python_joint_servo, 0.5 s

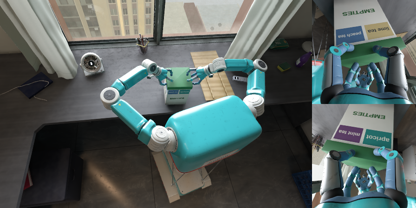R joints 66 60 -46 133 76 -68 -36, 407 -97 1005, 35 56 -76, -59 76 29, 50, tips 0 -36 123, 38 0 123, 0 28 122, -27 0 122. L joints 86 53 -69 103 -66 55 86, 451 40 1003, -2 -64 -76, 91 30 -28, 50, tips 0 35 123, 39 0 123, 0 -28 122, -28 0 122. Torso joints 394. Base. Camera -191 412 1930, 45 -21 -87, -35 -93 4
right.servo_j([1.150, 1.041, -0.796, 2.317, 1.322, -1.186, -0.624])
right.gripper.move(0.050)
right.move_thumb(0.000, -0.036, 0.123)
right.move_index(0.038, 0.000, 0.123)
right.move_middle(0.000, 0.028, 0.122)
right.move_ring(-0.027, 0.000, 0.122)
left.servo_j([1.500, 0.927, -1.212, 1.801, -1.155, 0.968, 1.505])
left.gripper.move(0.050)
left.move_thumb(0.000, 0.035, 0.123)
left.move_index(0.039, 0.000, 0.123)
left.move_middle(0.000, -0.028, 0.122)
left.move_ring(-0.028, 0.000, 0.122)
torso.move(0.394)
base.move(0.000, 0.000, 0.000)

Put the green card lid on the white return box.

right.servo_j([1.137, 1.067, -0.776, 2.327, 1.345, -1.168, -0.640])
right.gripper.move(0.062)
right.move_thumb(0.000, -0.039, 0.123)
right.move_index(0.039, 0.000, 0.123)
right.move_middle(0.000, 0.038, 0.123)
right.move_ring(-0.038, 0.000, 0.123)
left.servo_j([1.491, 0.941, -1.196, 1.799, -1.131, 0.976, 1.480])
left.gripper.move(0.062)
left.move_thumb(0.000, 0.038, 0.123)
left.move_middle(0.000, -0.038, 0.123)
left.move_ring(-0.038, 0.000, 0.123)
